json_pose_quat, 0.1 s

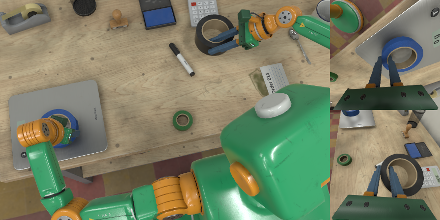R 473 -45 120, 20 68 -70, 96 -28 0, 23. L 320 408 62, 23 -12 -97, 47 88 1, 16. Camera 52 201 924, 30 -8 -95, -22 -98 1
{"right": {"position": [0.473, -0.045, 0.120], "rotation": [0.231, -0.740, -0.552, -0.307], "gripper": 0.023}, "left": {"position": [0.320, 0.408, 0.062], "rotation": [0.128, 0.242, 0.961, -0.029], "gripper": 0.016}}

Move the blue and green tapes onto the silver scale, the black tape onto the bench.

{"right": {"position": [0.473, -0.045, 0.121], "rotation": [0.231, -0.739, -0.553, -0.309], "gripper": 0.000}, "left": {"position": [0.319, 0.407, 0.049], "gripper": 0.000}}
